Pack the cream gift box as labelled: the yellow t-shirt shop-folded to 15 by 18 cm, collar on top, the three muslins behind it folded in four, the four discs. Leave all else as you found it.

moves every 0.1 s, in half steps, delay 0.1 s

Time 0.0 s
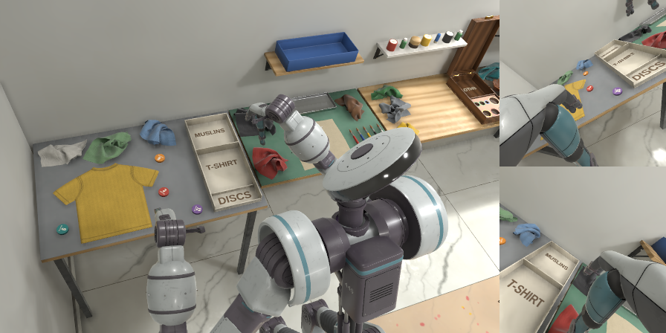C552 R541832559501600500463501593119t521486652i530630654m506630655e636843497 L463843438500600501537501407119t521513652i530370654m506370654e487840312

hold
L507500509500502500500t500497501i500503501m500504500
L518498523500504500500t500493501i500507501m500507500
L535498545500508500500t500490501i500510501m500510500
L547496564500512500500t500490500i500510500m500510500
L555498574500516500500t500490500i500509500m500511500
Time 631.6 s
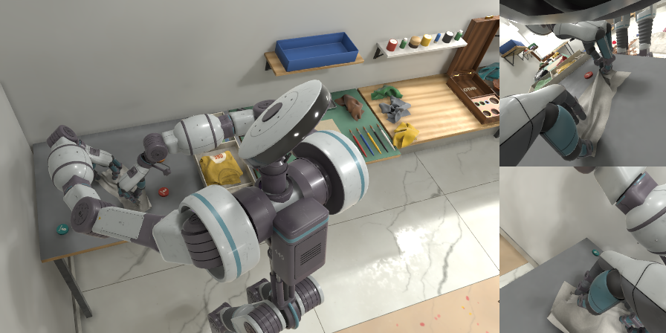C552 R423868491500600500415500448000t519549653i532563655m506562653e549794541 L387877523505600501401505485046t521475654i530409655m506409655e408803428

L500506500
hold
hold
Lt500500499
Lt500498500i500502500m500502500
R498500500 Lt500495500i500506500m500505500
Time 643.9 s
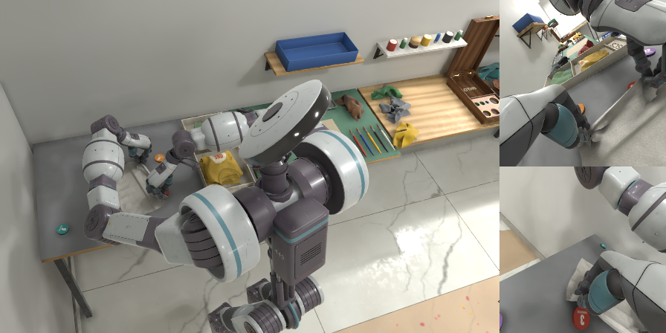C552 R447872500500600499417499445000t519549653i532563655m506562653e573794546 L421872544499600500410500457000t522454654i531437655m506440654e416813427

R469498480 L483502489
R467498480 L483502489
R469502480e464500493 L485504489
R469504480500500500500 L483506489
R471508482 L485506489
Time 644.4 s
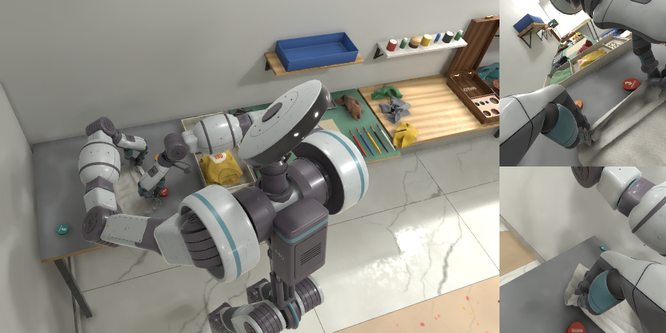C552 R440872495500600499417500445000t519549653i532563655m506562653e564795544 L417873541499600501410500457000t522454654i531437655m506440654e414813425

R471512480 L485506491
R477512484 L489506491
R483508489 L490502495
R490504493 L496502496
hold
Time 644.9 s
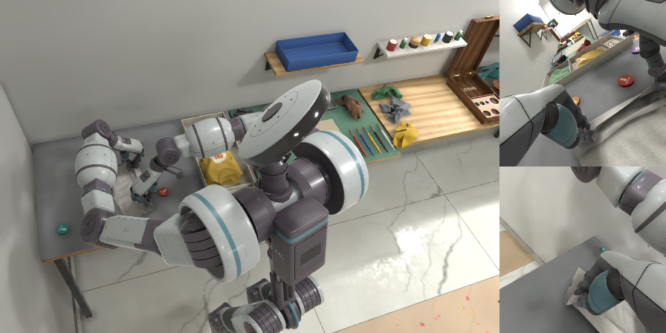C552 R434875491500600500417500445000t519549653i532563655m506562653e558797542 L414874539500600500410500457000t522454654i531437655m506440654e414813424

L500500500
hold
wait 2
R506498502 L504500502
R514496507 L508498505
R521494516 L512494507
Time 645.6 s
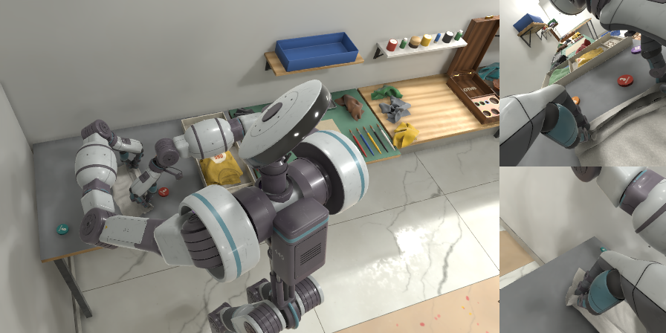C552 R434875491500600500417500445000t519549653i532563655m506562653e560797542 L414874539500600500410500457000t522454654i531437655m506440654e414813424

R527492518 L513492509
R529490520 L515492511
R531492520 L517494511e499496508
R531492520 L517494511
R532494522 L517494511
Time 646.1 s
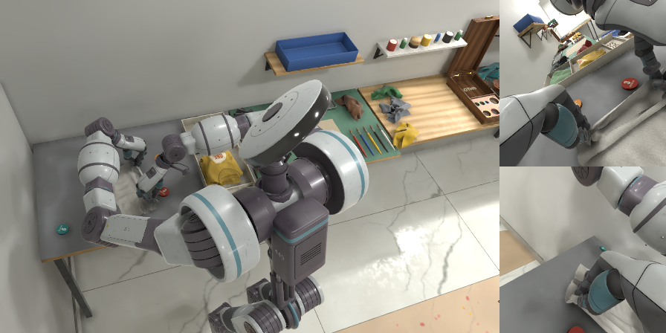C552 R442872496500600500417500445000t519549653i532563655m506562653e567795545 L418873542499600500410500457000t522454654i531437655m506440654e414812426

R532494524e533484512 L519494513
R532494522 L519492513
R521490516 L513490509498500500500
R510488505498500502500 L504490502498498502500
R490482493496500506500 L492486495498500504500
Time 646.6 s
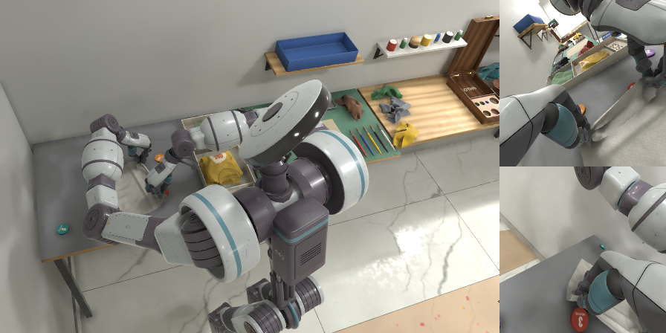C552 R448871500500600499417499445000t519549653i532563655m506562653e574793547 L422871544499600500410499457000t522454654i531437655m506440654e415812428

R479478486493500508500 L483482489498500506500
R471480482493500510500 L479482486498500506500
R471486482493500510500 L481488485498500506500
R473496480493500510500 L483492487498500506500
R473498482493500512500 L481494489498500506500
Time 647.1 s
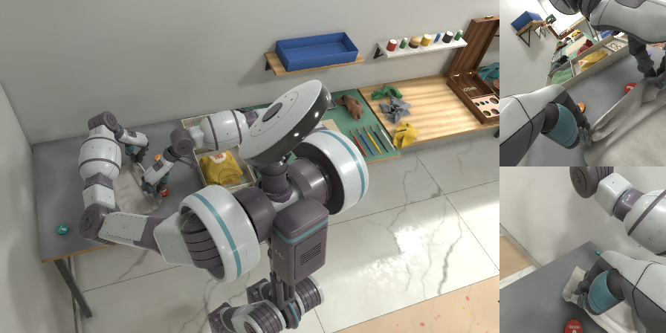C552 R441866496492599494417490445000t519549653i532563655m506562653e573795546 L417867541494600498410494457000t522454654i531437655m506440654e412810426

R473502482493500512500 L479496488498500504500
R473504482493500512500 L479500486496500504500
R477504484495500510500 L483500489498500504500
R483504489495500508500 L487500491498500504500
R490502495
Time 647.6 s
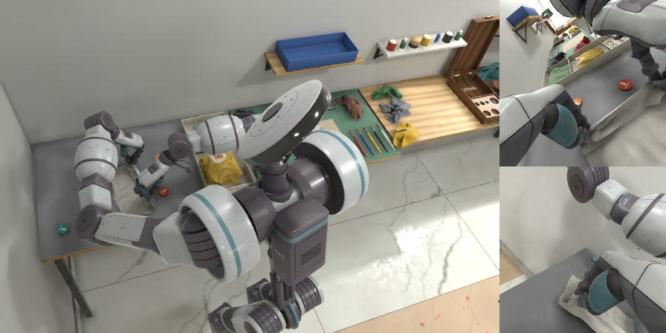C552 R435867492484598489418481446000t519549653i532562655m506562653e571800543 L412867538491599496410490457000t522454654i531437655m506440654e410809424

hold
R500500500
hold
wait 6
R504502502502500498500 L504502504
R506506504502500496500e498490506 L510506507502500498500
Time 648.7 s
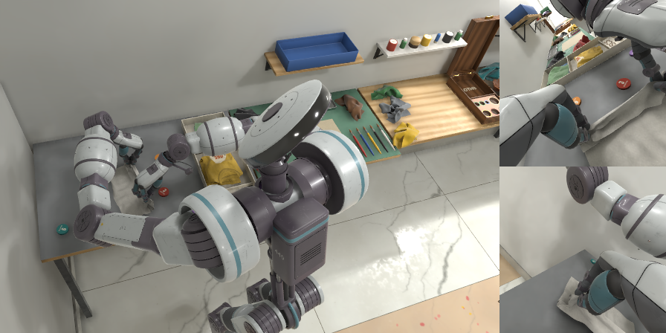C552 R435867492483598488418480446000t519549653i532562655m506562653e571800543 L412867538490599495410489457000t522454654i531437655m506440654e410809424

R509510509504500494500 L515512511502500496500
R511514509505500492500 L515516513502500494500
R510516507505500490500 L515518513502500494500
R506520504507500490500 L513520511502500494500
R500524500507500488500 L512524507505500492500
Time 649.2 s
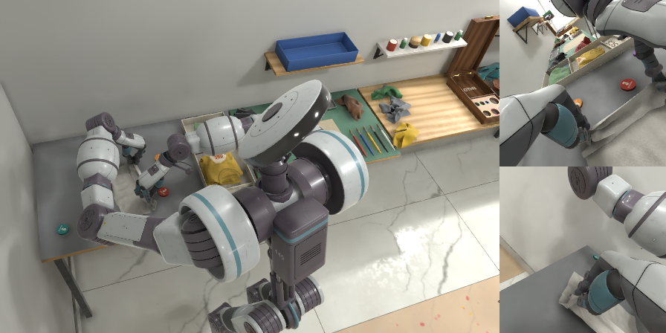C552 R437870494489599492417486445000t519549653i532562655m506562653e569798544 L416870541494600497410493457000t522454654i531437655m506440654e413811426

R498528496509500487500 L510526507505500492500
R492526495509500487500 L504524502504500494500
R490522495509500489500 L500520500502500496500
R488516493 L494514496
R489512491502500496500 L494510496
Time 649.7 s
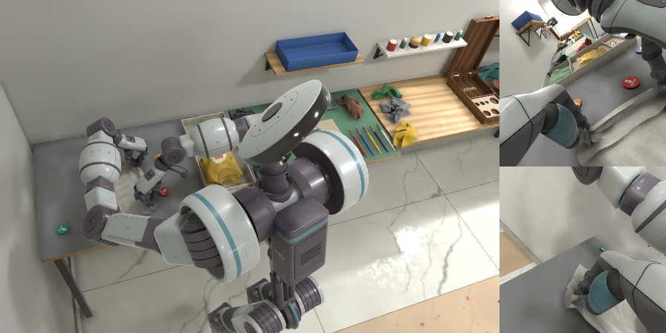C552 R436876493499600499417498445000t519549653i532563655m506562653e562798542 L417876542499600500410499457000t522454654i531437655m506440654e415813427

R492506493502500498500 L494504498
hold
hold
hold
hold
R498502498 L496502498500500498500
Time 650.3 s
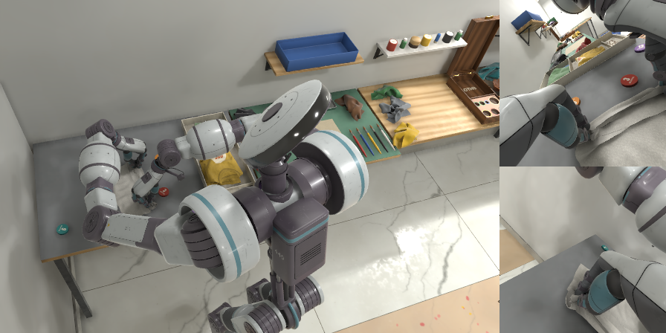C552 R435878492500600500417500445000t519549653i532563655m506562653e560798542 L416876541499600500410499457000t522454654i531437655m506440654e415813427

R494504496498500502500 L494504496
R492506495 L492506495502500498500
R494506496498500502500 L494504496
R494504496 L492504495
R494506496500500502500 L494504496500500498500
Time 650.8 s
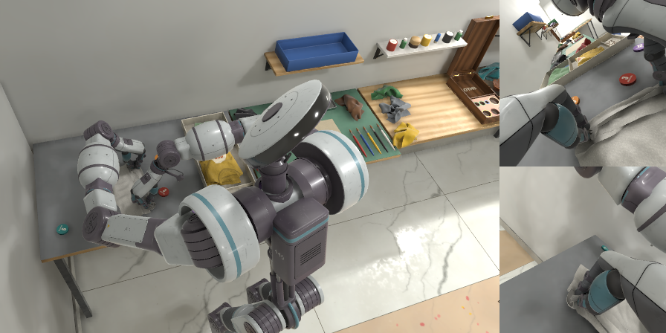C552 R434879491499600499417498445000t519549653i532563655m506562653e559800541 L415877540500600501410501457000t522454654i531437655m506440654e415814426

R496504498500500502500 L496504498
hold
hold
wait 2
R498502498t505526489i497483492m501495497 L498504500t503471488i498518492m501504497
R496502498t503503497i498506500m500513501 L496504498t501496497i499493501m500486501
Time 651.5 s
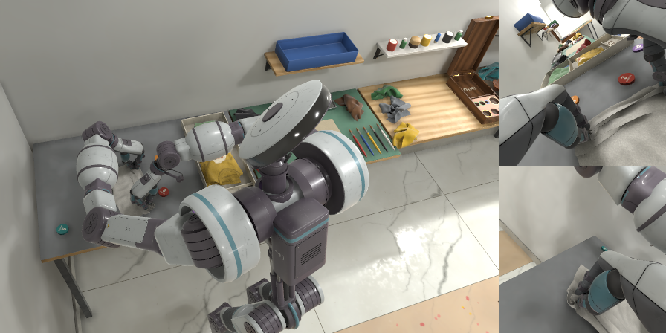C552 R433879491498600499417497445000t519549653i532563655m506563653e559800540 L414877540501600501410501457000t522454654i531436655m506440654e415814426

R494502496t502476501i498529501m500529502 L494504498t500526500i499469501m499461503
R494502498t503465501i499533501m500533501 L492502497t501532500i499465500m500460501
R494502498t501466501i498529499 L492504497t500534501i499466499m500472499
R494504498t500479500i499524496m500513499 L494504498t500520499i500474496m501483498
R494502498t500489499i499509498 L494502498t499513499i500483496
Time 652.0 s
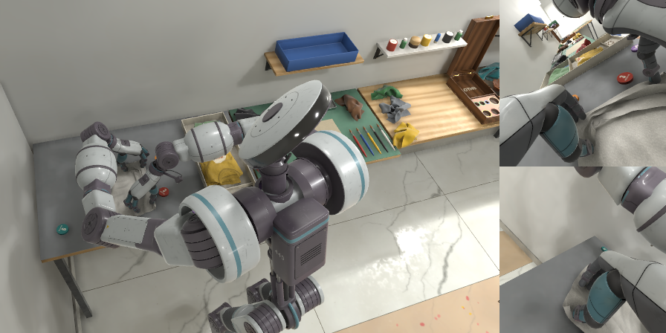C552 R432879490498600498417498445059t521518653i529597655m506597654e558800540 L413877539501600501410502457066t522484654i529399655m506398655e414813425

R494502498t501493499i501502500 L492502497t500508499i500497500m500499500
R494502498i501496501 L492502497i500506501
R494502498t501498500 L492502497t500501500i500508502m500504501
R496502498t501501501 L492500497m500502500
R496502496t501503501 L492500495t500498500
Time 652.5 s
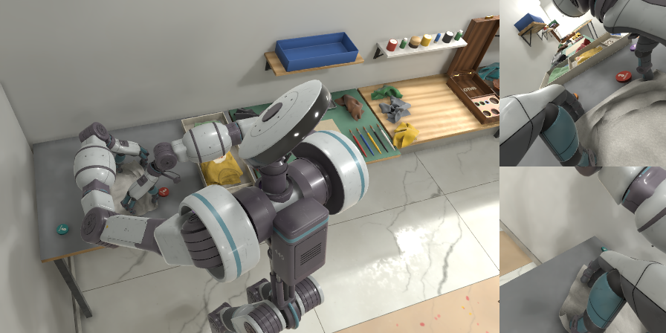C552 R431879489498600499417498445073t522509652i530601654m506602654e556801539 L411878539501600501410501457078t521494653i529395654m506395655e414813425

R494502496t500504501 L494502496t500495501i500502500
R494502496t500505500e492496501 L492502497t500491501i500504500m500502500
R494502498t500505500 L492502497t501488501i500506500m500503500
R494502498t500505500 L492502497t500491500
R492502497t501505500 L494502498i500503500m500503500
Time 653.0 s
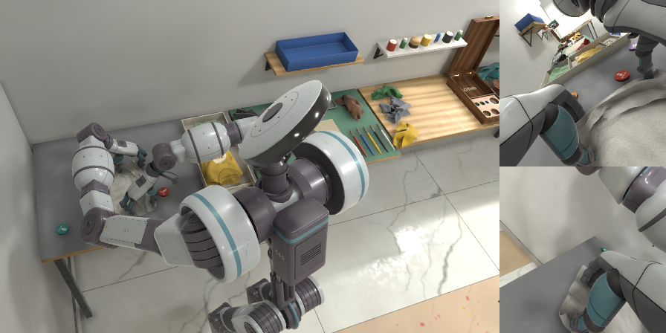C552 R430879488498600499417498445069t521512653i530601654m506602654e555800539 L409877538501600501410501457065t522485654i529401655m506398654e413813424

R492502495t501504501 L492502497i500502500m500503500
R492502495t501504501 L492502495i500502500m500503500
R494502496 L492502495m500503500
R494504496 L492502497i500502500
R494504496t500502500 L492502497m500502500
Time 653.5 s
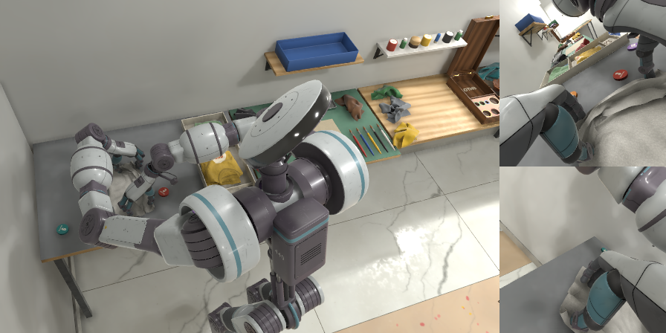C552 R428879487499600499417498445066t522515654i530601654m506602654e553800539 L408877537501600501410501457057t521480653i529404655m506403654e413813424

R492504497 L492502497
R492504497 L492502497m500502500
R492504497t500502499 L492502497i500501500
R494504498 L492502497
R496504498 L492502497
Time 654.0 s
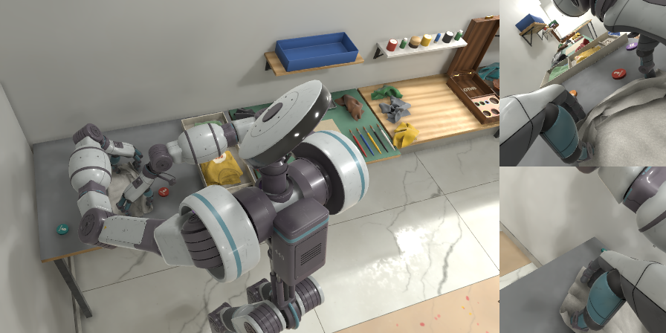C552 R427879486499600499417498445065t521516653i530601654m506602654e552800538 L406877536501600501410501457055t521480653i529405655m506405654e413812424

R496502498t501501500 L494502498t500499500
L494502498i500501500
Rt501500500
Lm500501500
hold
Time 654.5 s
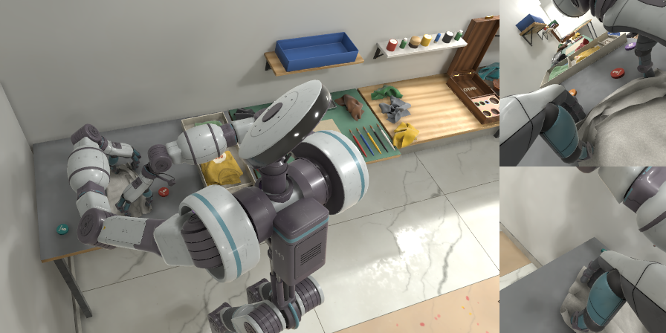C552 R426879486498600499417498445066t521515653i530601654m506602654e551801538 L405877535501600501410501457052t521479653i529406655m506406654e412812423

Li501501500
hold
Rt501500501 Li500501500
R500498500 L500498500m500501500
R500492500 L500492500e492492495
R500482502 L498480500
R498470502500500500500t500499500 L498470500500498500500i500501500
R496466500500502496500 L498468498500496500500i500498500m499498500
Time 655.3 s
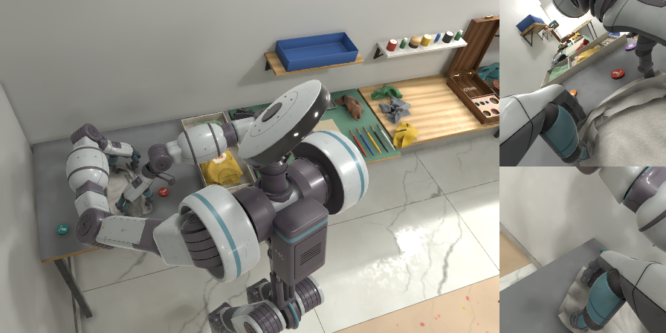C552 R426877486498600499417498445066t522515654i530601654m506602654e552799539 L405875536501600501410501457052t521479653i530407655m506407654e410810422

R492468501503502492500 L492472495500492500500t500504500i500494500m499494500
R486470505507502490500 L484472493500490500500t500508500i500491500m500491500
R479470511507504490500 L477476488498488502500t500509500i500491500m500491500
R477476510507504490500 L475480486498490502500
R481482511505502492500 L477486486500492502500
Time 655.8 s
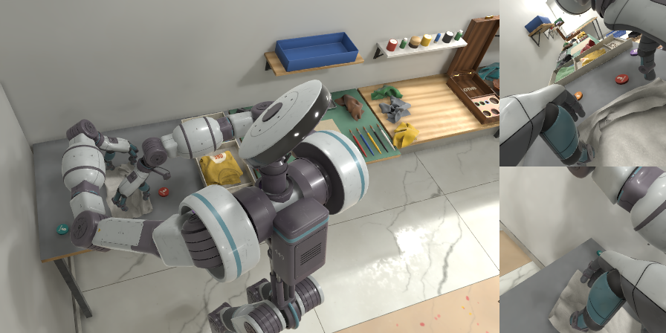C552 R423869488505600502415505447066t522515654i530601654m506602654e545794540 L401868534500600500413500450069t521487653i530397655m506397654e407809418

R486488505 L485490491500496500500
R494496504502502498500
hold
R500500500500500500500
hold
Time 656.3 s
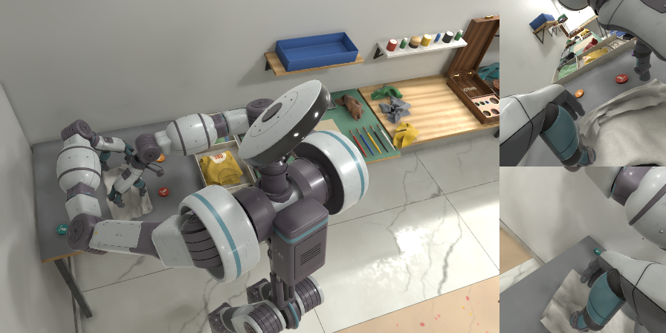C552 R421867489508600505415509448066t522515654i530601654m506602654e542792539 L399866532500600500415500448072t521488653i530396655m506396654e407809417

R500500500
Rt499501499i500498500m500499500 Lt500496500i500501500m500502500
Rt499505499i500494500m500495500 Lt500493500i500505500m500505500
Rt500508500i500491501m500492501 Lt500490500i500508500m500508500
Rt500510500i500490500m500490500 Lt500489500i500510500m500510500
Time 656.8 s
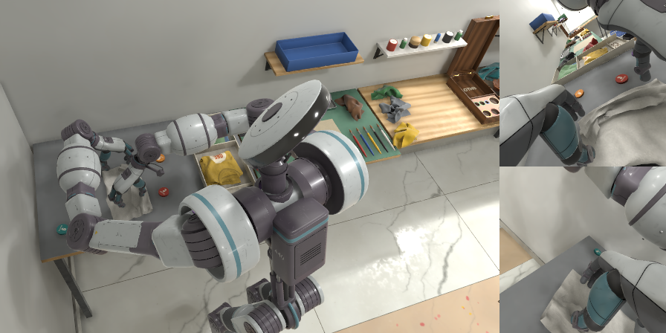C552 R421866489507600504415508448054t521521653i530594655m506595655e542792539 L399866532500600500415500448058t521480653i530402655m506402654e407809417

Rt500511500i500490500m500489500 Lt500490500i500511500m500511500
Rt500510500i500489500m500489500 Lt500491500i500511500m500511500
Rt500509500i500496500m500495500 Lt500502500i500501500m500501500
Rt500502500i500496500m500495500 Lt501494499i500506499m500502500
Rt500503500 Lt500501500i500503500m500502500
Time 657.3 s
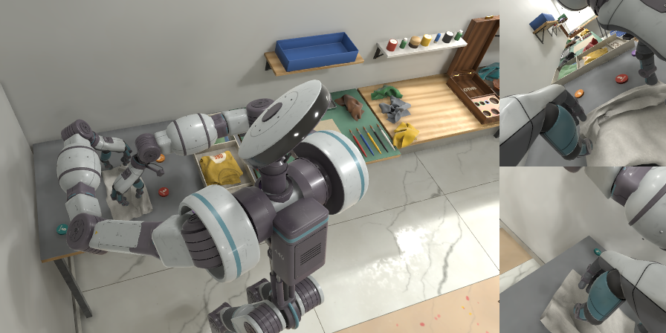C552 R421867489507600504415508448031t522533653i530584655m506584655e542792539 L399866532500600500415500448041t521473653i530412655m506411654e407809417

Ri500497500m500499500 Lt500496500i500505500m500505500
Rt501509498i500494499m500497499 Lt500497500m500504500
Rt500501500i500499500m500499500 Lt500490498i500506498m500503499
Lt499500500i500501500m500501500
Lt500501500
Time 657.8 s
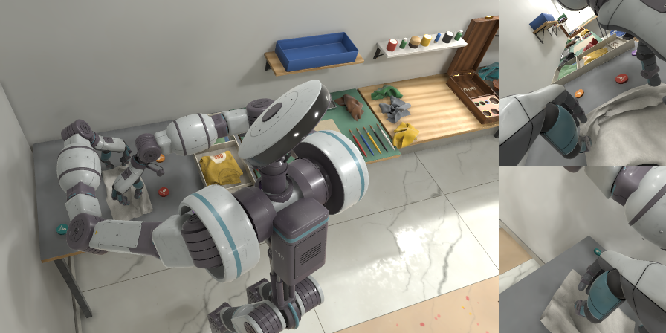C552 R421867489507600504415508448025t522535653i530580654m506581654e542792539 L399866532500600500415500448030t521467653i530418654m506416654e407809417

Lt501494499i500504499m500503499
Lt500501500i500499500m500501500
Lt500502501
Lm500499501
Lt500501501
hold
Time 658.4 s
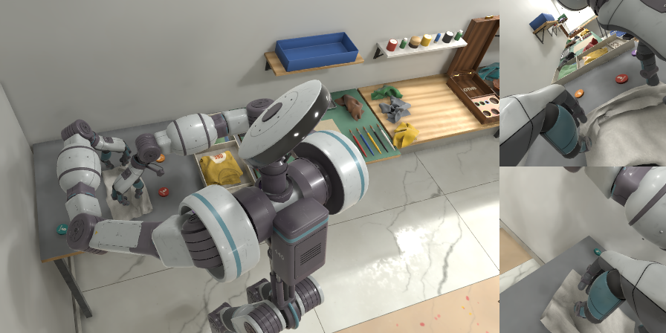C552 R421867489507600504415508448026t522535653i530581655m506581655e542792539 L399866532500600500415500448030t521467653i530417654m506417655e407809417

R502502500 L502500500500498500500t500496500i500503500m500504500
R508502501500502502500t500504499i500497499m500498499 L504502500500494500500t500496499i500501500m500501499
R516506503498504502500t500501500i500499500m500499500 L506506498502488498500t501489498i500506499m500504499
R522506506498506504500t500502500i500499500e529504510 L510508497502484498500t500498500i500502500m500502500
R526508506498506506500t500507498i500496499m500498499e535506511 L512508497502482498500t500498500i500502500m500501500
R526508504498506506500t499500500i500500501m500499500e539508509 L514508497502480498500t500491498i500506499m500503499
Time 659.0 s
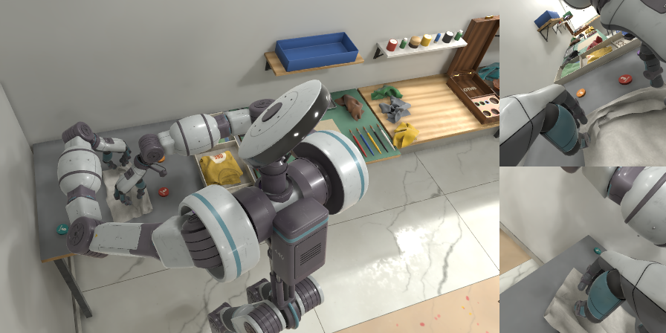C552 R424868490505600503413506450022t522537653i530579654m506580654e548793541 L400867532501600501419501441019t522460653i530422654m506421654e407811412

R528512506496506506500t500501500i500499500m500499500e540512507 L514508497502480498500t500501500i500499500m500500501
R526510504496506506500t501505499i500497499m500498500 L514510495502480498500t500504501i500498501m500500501
R526508506498506504500t500499501i500501500m500500501 L512508497502482498500
R520506503498504504500t500497501i500502501 L508506497502486498500
R512504505m500501500 L506504498502492500500
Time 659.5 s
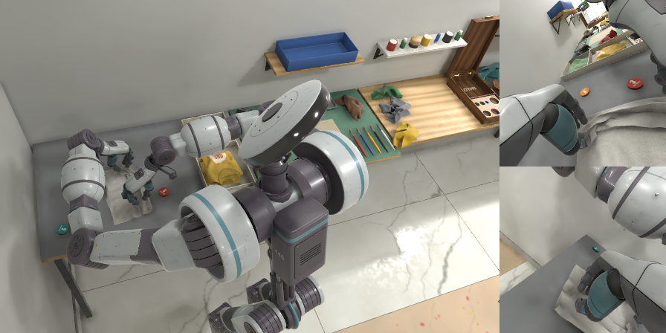C552 R430870491501600500411501455017t522540653i530577654m506579655e557796543 L404869531502600502430503428020t522462653i530421655m506421655e408815406

L502504500500496500500
R500500500
L500500500
hold
hold
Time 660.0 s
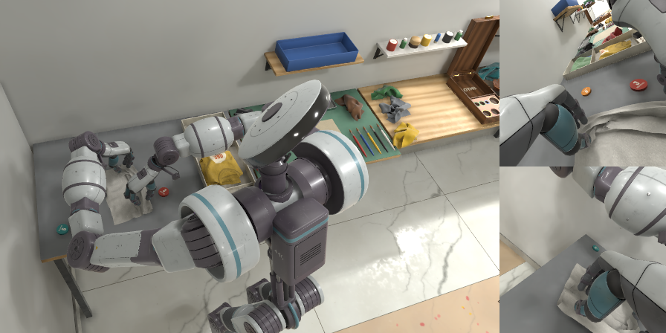C552 R431870491500600500411500455021t521537653i530579655m506579654e558796543 L404869531502600502432503426021t522462653i530421655m506421655e408816405

R500504500 L500504500
R500510500 L500510500
R500518500 L500516500
R498522500 L500520500
R500526500 L500522500
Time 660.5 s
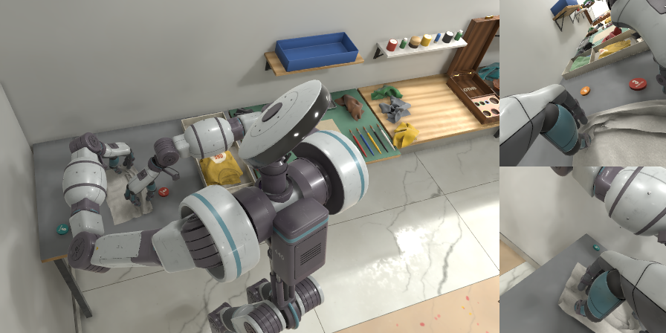C552 R431873491500600500411500455021t521537653i530579655m506579654e558797542 L404871531502600503432503426021t522462653i530421655m506421655e409817405

R500526500 L500522500
R500522500 L498516500
R500514498 L500512500
R500508500 L500508500
hold
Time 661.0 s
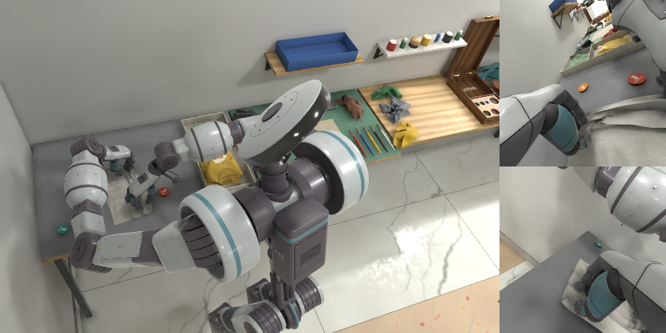C552 R431878491500600500411500455021t521537653i530579655m506579654e558800540 L404876531502600502432503426021t522462653i530421655m506421655e410818405

hold
hold
Rt500504500i500495500m500497500 L502500502t500497500i500505500m500504500
R502500500t500505500i500494500m500496500 Lt500495500i500506500m500506500
Rt500505500i500493499m500495500 L502500504i500506500
Rt500505500i500493499m500495500 L502500502t500496500i500507500m500506500
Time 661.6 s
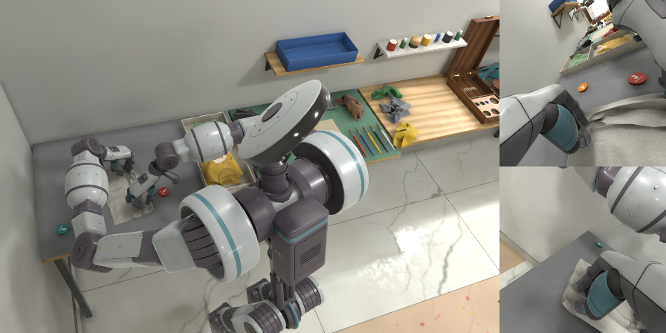C552 R432878491500600500411500455012t522542653i530573655m506575654e558800541 L404876531502600502432503426011t522458653i530427655m506427655e410818406

R502500500t500504500i500494500m500495500 L504500504t500496500i500507500m500506500
R504500502t500504500m500495500 Lt499496500i500507499m500506499
Rt500505500i500495500m500495500 L504500504t499496500i500507499m500506499
R502500502i500494500m500495500 Lt500496500i500506499m500505500
R502500500t500505500i500494500m500495500 L504500502t500495500m500504500
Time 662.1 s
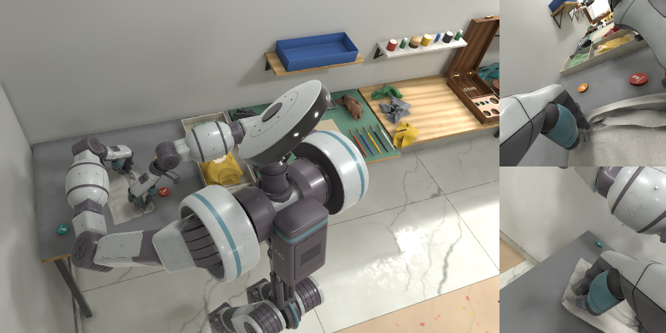C552 R432878492500600500411500455000t522547654i530565656m506567655e559800541 L405876532502600502432503426000t521453654i530436655m506436655e410818406

Rt500506500m500495500 L502500502t500494500i500504499m500504500
Rt500507499m500495500 Lt500493499
Rt501510497i499492498m500498499 Li500502499m500501500
Rt503522492i498484494m501494496 Lt502485495i499509497m501504498
Rt504533486i498477490m501490494 Lt503475490i499516493m501507496
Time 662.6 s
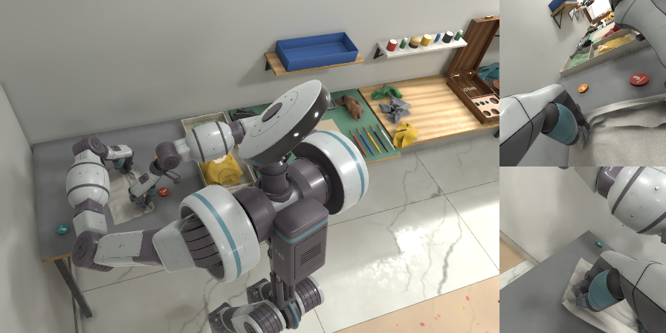C552 R432878492500600500411500455000t520550654i530561654m506564655e559800541 L405876533502600502432503426000t520449654i530437655m506439654e411818407

Rt505534485i499479490m501489494 Lt505467485i499522490m501510494
hold
hold
Lt506469486
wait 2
R500490500t506533485 L500488500
R500478500t504522491i500488495m500497497 L500478500t505480491i500512494m500501498
R500470502t503499497i500509500m500512499 L500470500t503503498i501492500m500488501
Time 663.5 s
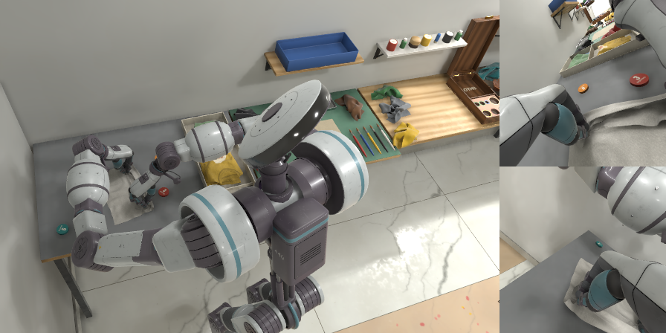C552 R432877491500600500411500455000t520551654i529561654m506564654e559799541 L405875533502600503432503426000t519447653i528437655m506440654e410817406

R502474500t502484500i500523501m500521501 L502474500500504500500t503518501i501477500m500476502
R500482500t502476500i501525500m500517500 L502482498500510500500t502525501m500479502
R498490498t500479501i500518500m500514501 L500490496500514500500i501483500m500485500
R494494498 L503498492500516500500m500493499
R494496498498500502500i499503500 L505498488500516498500
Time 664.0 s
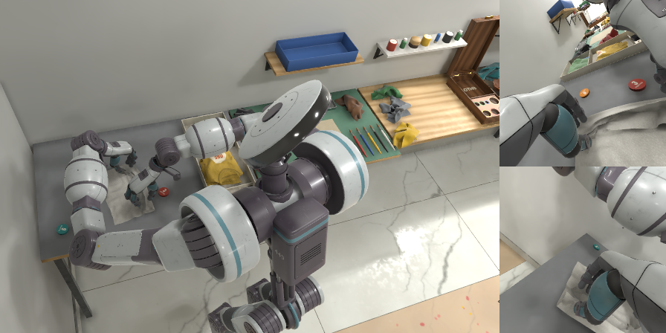C552 R432872491500600500411500455036t521530653i530587655m506586654e559797542 L406870532502600503427503431036t521470653i530413655m506415655e409816407

R490494497m500501500 L505496484498516498500m500498500
R490496495 L505496480498516500500
R486496493500498500500 L508496478500516500500
R486498493 L508498475500516500500
R485500491e482496497 L508500471500516500500
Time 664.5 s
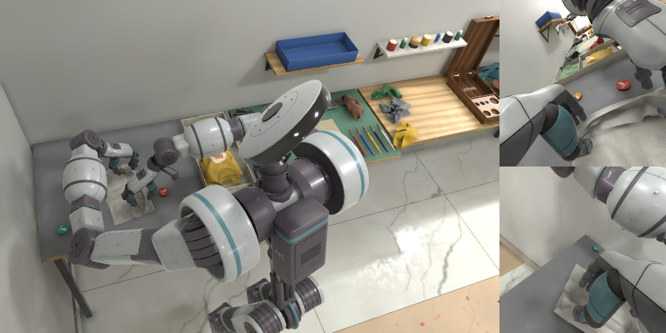C552 R429871490500600499411499454041t521527653i530588655m506588655e556797541 L408869527503600502418503443040t521472653i530412655m506412654e408815406

R483498491500500502500e482496497 L510500469498516500500
R480498493 L512500467498516500500
R483500491 L515500465500516500500
R484500493 L512500469500514498500
R486500493 L508500477500510498500e491494485
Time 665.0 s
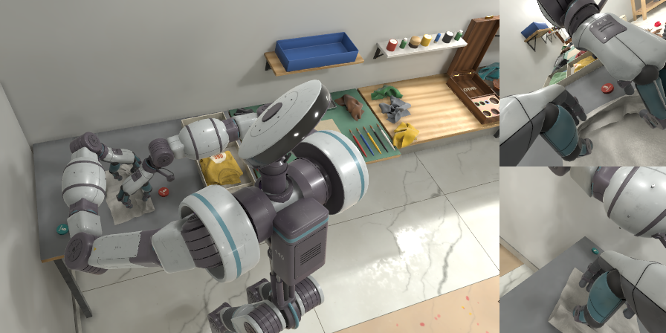C552 R425871488499600499411498454041t521527653i530588655m506588655e552797540 L410869519502600502411503454040t521472653i530412655m506412654e407815401

L503498488e492494493
L500500496
L500502500498500500500
hold
L500500500
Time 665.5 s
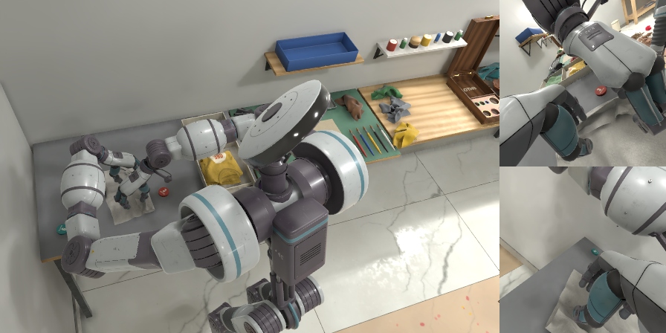C552 R424871488499600499411498454041t521527653i530588655m506588655e551797540 L411869517503600502410503457040t521472653i530412655m506412654e406814400

R500502500 L500502500
R500508500 L500508500
R500514500 L500514500
R500522500 L500522502
R498526500 L500524502
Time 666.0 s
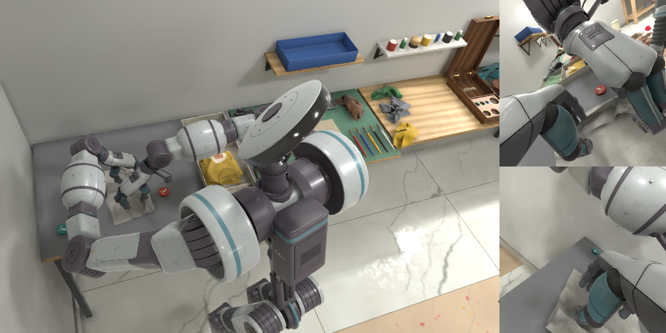C552 R424873488499600499411498454041t521527653i530588655m506588655e551799539 L411872517503600501410503457040t521472653i530412655m506412654e406815401

R498528498 L500526502
R498524498 L500524500
R500518498 L500520502
R500510500 L500512500
R500506500
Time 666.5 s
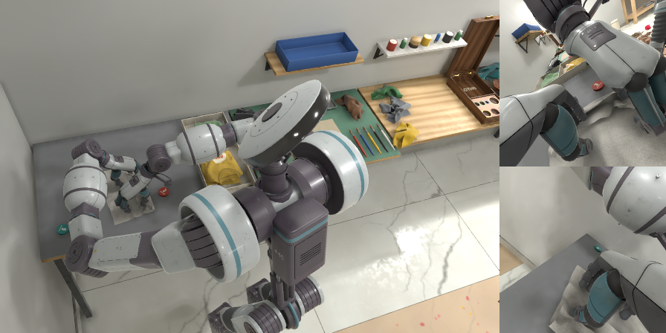C552 R424878487499600499411498454041t521527653i530588655m506588655e551801537 L411877517503600501410503457040t521472653i530412655m506412654e408817402

hold
hold
hold
R504500502t500501500i500498500m500498500 L502502502500500498500t500499500i500502500m500502500
R506502502500498498500t500505500i500495500m500495500 L504502502502500496500t500495500i500505500m500505500
R508502505i500494500 L506502504502500496500
